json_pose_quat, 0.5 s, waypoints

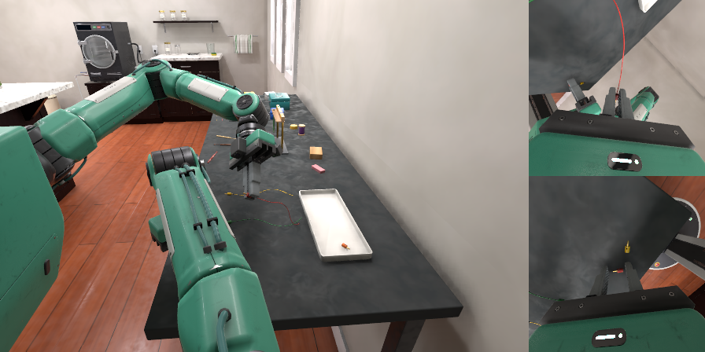R 382 102 16, -1 0 -100, -82 -57 1, 31. L 515 152 136, -9 -83 -56, 56 -50 66, 7. Camera 479 -327 436, 11 87 -48, 99 -13 -1
{"right": {"position": [0.382, 0.102, 0.016], "rotation": [0.003, 0.885, -0.465, -0.001], "gripper": 0.031}, "left": {"position": [0.515, 0.152, 0.136], "rotation": [0.438, 0.849, 0.238, -0.174], "gripper": 0.007}}

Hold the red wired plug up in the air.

{"right": {"position": [0.383, 0.100, 0.012]}, "left": {"gripper": 0.000}}
